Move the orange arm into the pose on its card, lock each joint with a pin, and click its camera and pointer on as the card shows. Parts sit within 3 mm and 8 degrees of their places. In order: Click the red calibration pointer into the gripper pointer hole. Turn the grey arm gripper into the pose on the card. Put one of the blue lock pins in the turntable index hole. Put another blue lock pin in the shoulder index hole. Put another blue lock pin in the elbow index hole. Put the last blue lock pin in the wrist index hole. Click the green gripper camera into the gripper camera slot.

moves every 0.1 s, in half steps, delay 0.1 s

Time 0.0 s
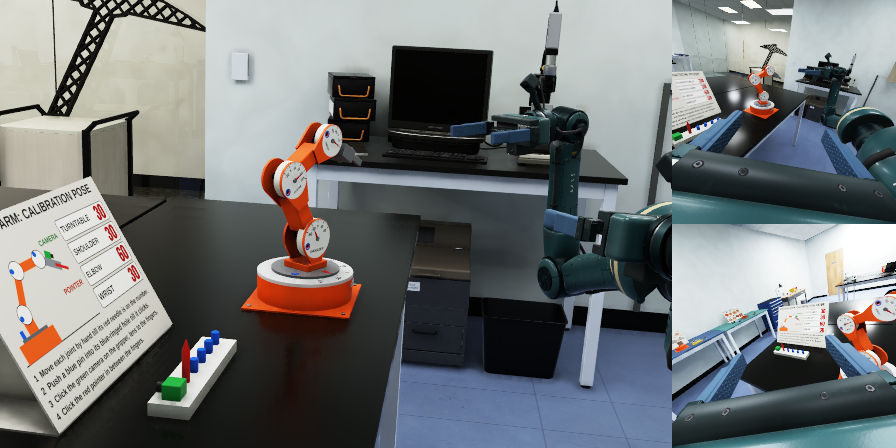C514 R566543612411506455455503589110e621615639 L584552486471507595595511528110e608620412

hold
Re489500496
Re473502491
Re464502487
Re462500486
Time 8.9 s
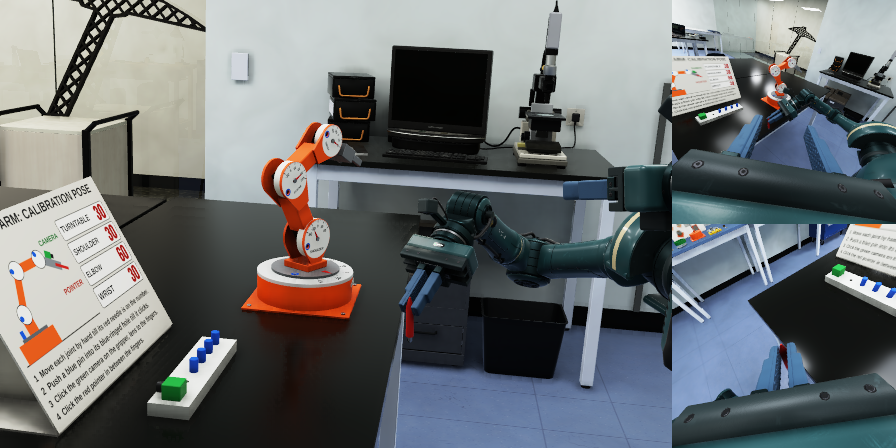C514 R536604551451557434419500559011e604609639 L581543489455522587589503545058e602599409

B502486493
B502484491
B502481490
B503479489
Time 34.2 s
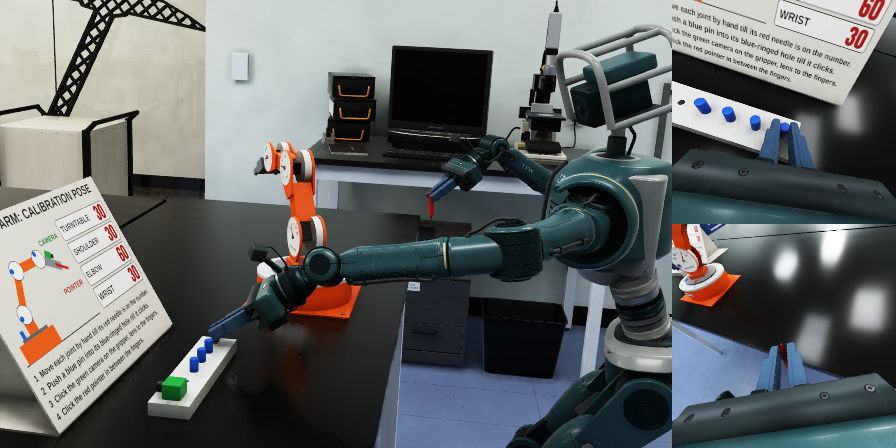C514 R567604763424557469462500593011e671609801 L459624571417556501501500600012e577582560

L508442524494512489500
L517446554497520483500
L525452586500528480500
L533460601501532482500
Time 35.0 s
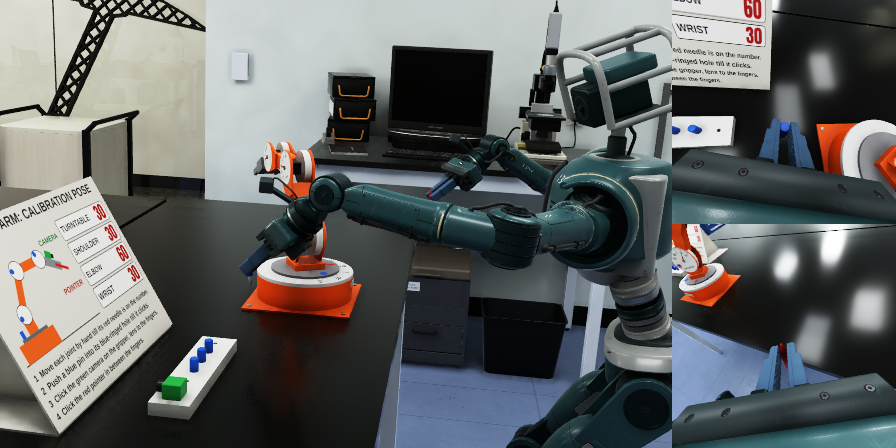C514 R567604763424557469462500593011e671609801 L472605604437572529542501591012e575577562

L571494580491536492500e512496492
L581504573493536495500
L585512570496534497500
L584518564504532503500
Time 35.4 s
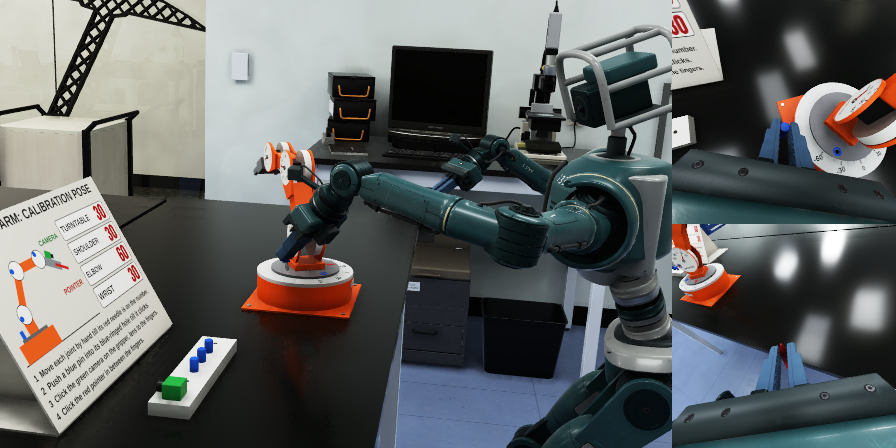C514 R567604763424557469462500593011e671609801 L489605621448576540564504576012e579578559

L577520558509532506500
L557518547517532509500
L535512535524530512500
L518508525526526513500
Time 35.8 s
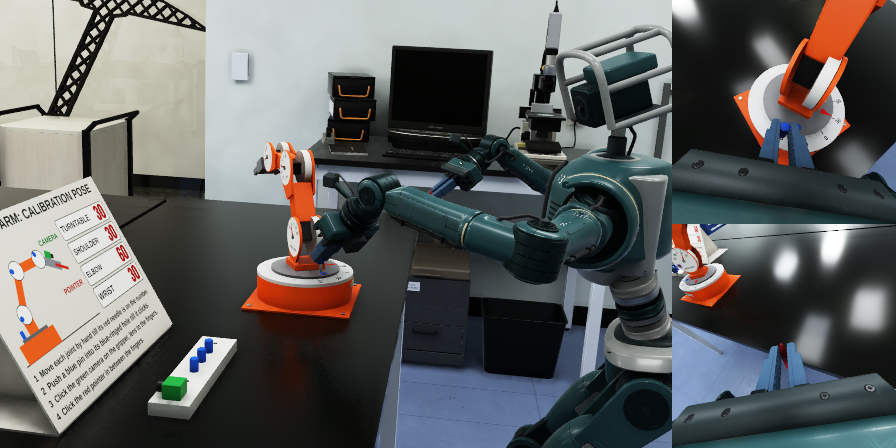C514 R567604763424557469462500593011e671609801 L502609632455567559580501559012e586582554

L509504518524522512500
L503500509517512509500
L500500502
hold
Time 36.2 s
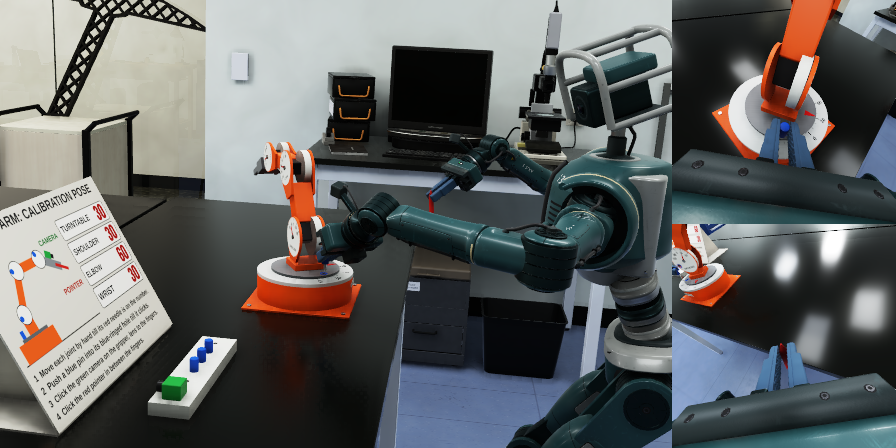C514 R567604763424557469462500593011e671609801 L503609634457555572586500551012e588584553

hold
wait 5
L500500502
L499502508
L498502512
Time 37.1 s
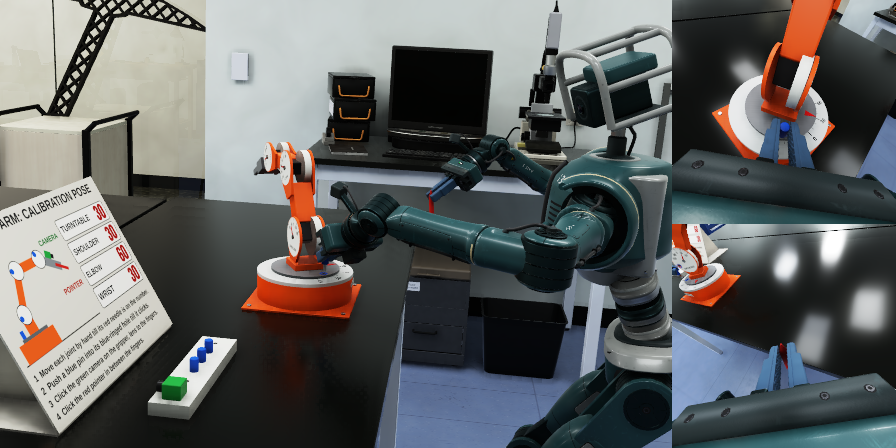C514 R567604763424557469462500593011e671609801 L503609635457556571586500551012e588584553

L498502512498500498500
L498502510
L496502509
L499506506
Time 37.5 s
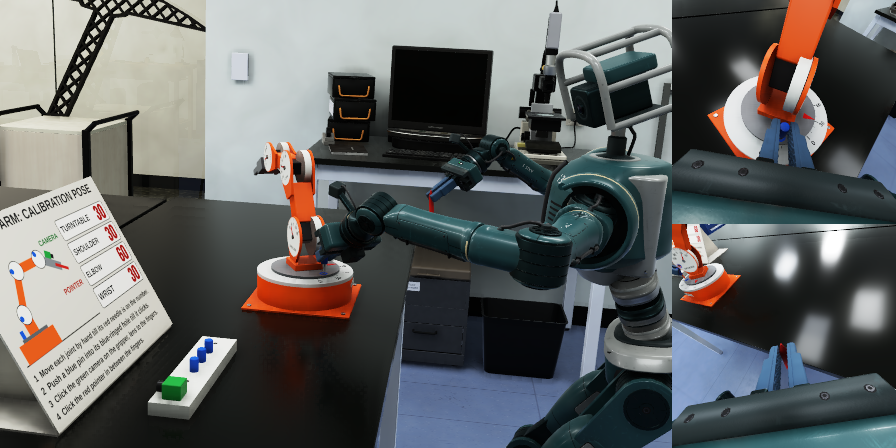C514 R567604763424557469462500593011e671609801 L503610637458557571586500551012e586583554

L500510502
L500512500
L500512500
L500510500
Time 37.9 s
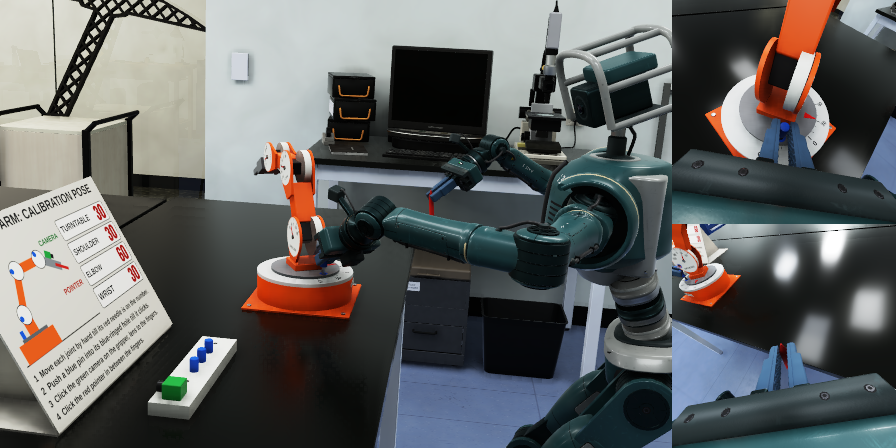C514 R567604763424557469462500593011e671609801 L503612638458557571586500551012e586583554

L500510498
L498512498
L498516498
L498516498
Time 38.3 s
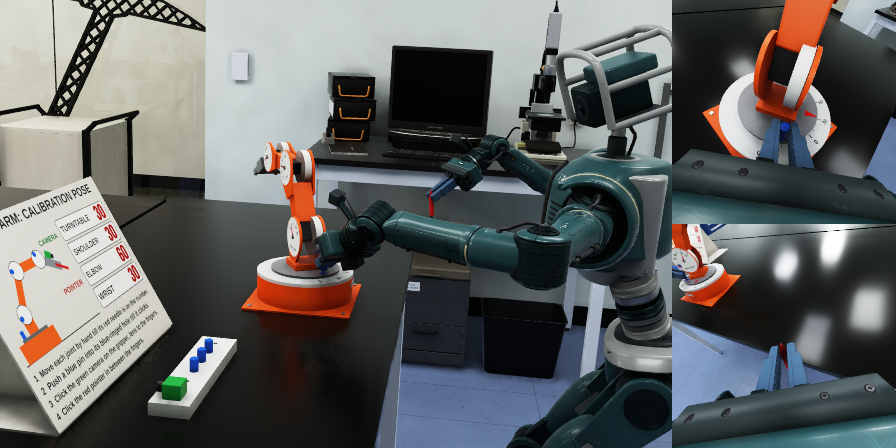C514 R567604763424557469462500593011e671609801 L503614638458556571586499551012e586583554

L498514498
hold
L498512498
hold
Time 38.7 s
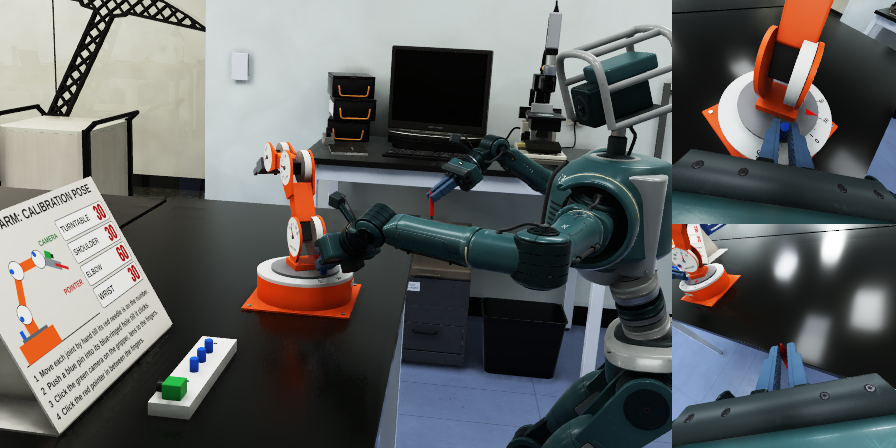C514 R567604763424557469462500593011e671609801 L503615638458556572586499551012e586583554

hold
L498512498
L496516497496500499500
L496518497
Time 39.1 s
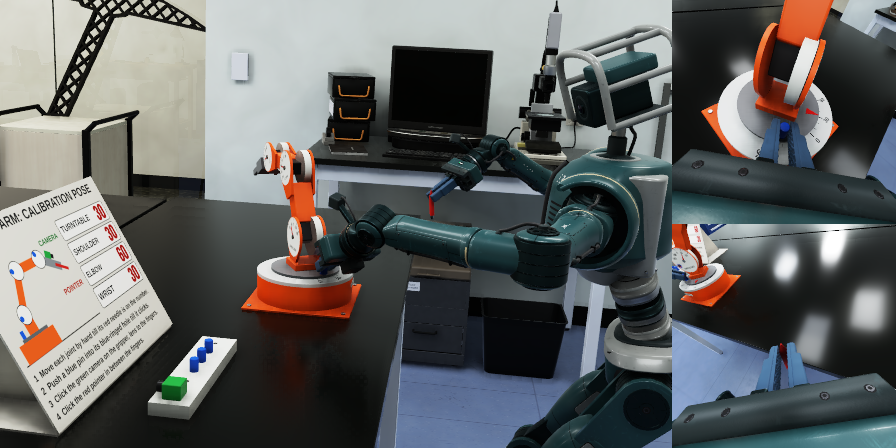C514 R567604763424557469462499593011e671609801 L503615638458556571586500551012e586583554

hold
L498502500500500500500
hold
L498502500498500500500
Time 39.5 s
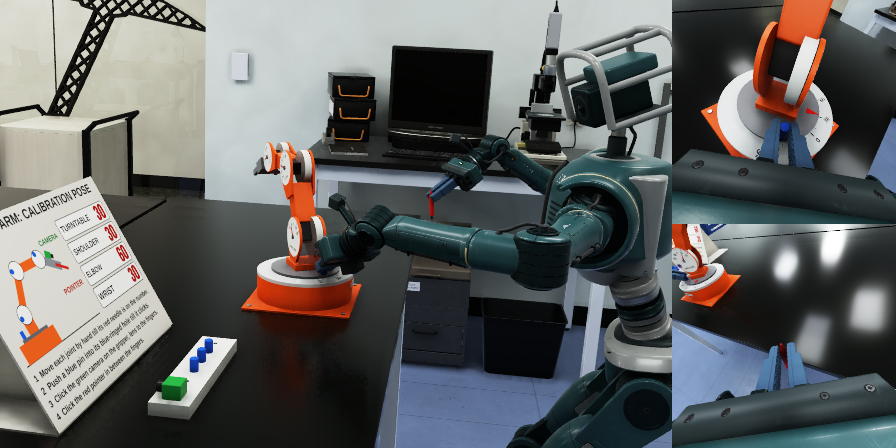C514 R567604763424557469462500593011e671609801 L503615638458556572586499551012e586584554

hold
hold
hold
L498502500498500500514
L498502500498500500513
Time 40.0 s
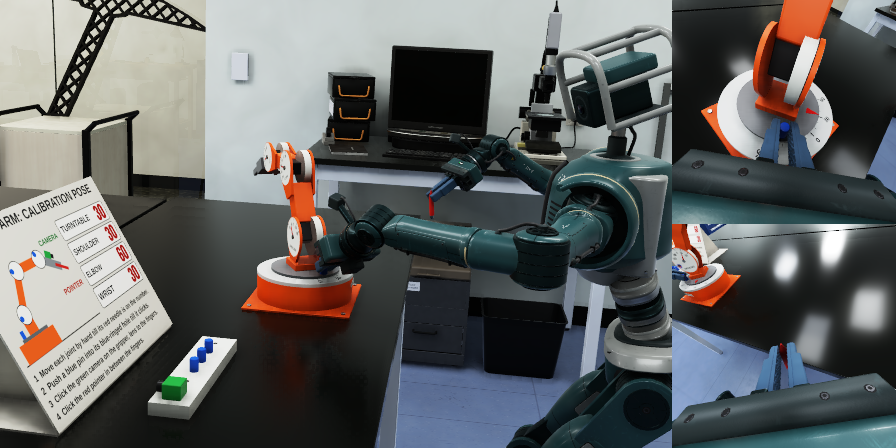C514 R567604763424557469462500593011e671609801 L503615638458557571586500551017e586583554

hold
hold
hold
hold
L508490489
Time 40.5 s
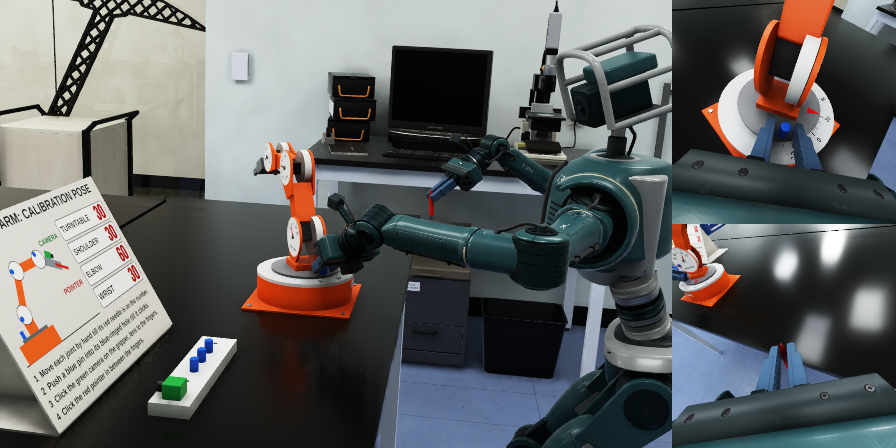C514 R567604763424557469462500593011e671609801 L503615638458557571586500551025e586583554

L514480476
L515474462503500496500
L505474450505500493507
L473482436504494489500
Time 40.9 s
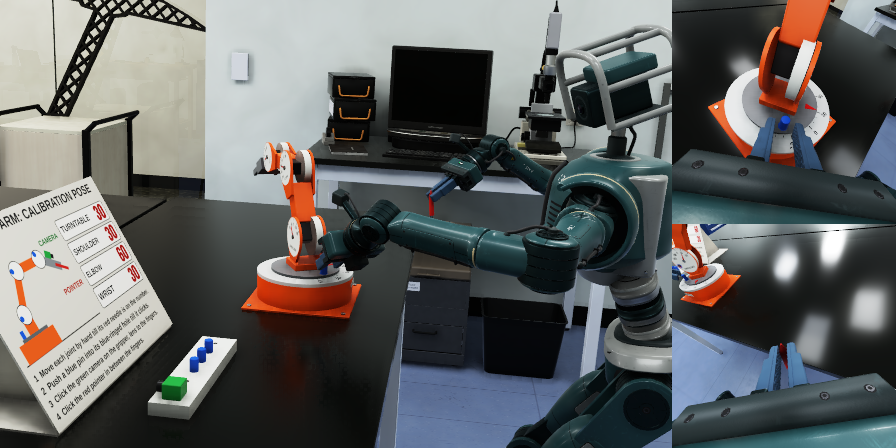C514 R567604763424557469462500593011e671609801 L505611631459557572586498551025e591585552

L443496423502484486500
L427504420500476488500
L425506418496472489500
L426504416493470493500
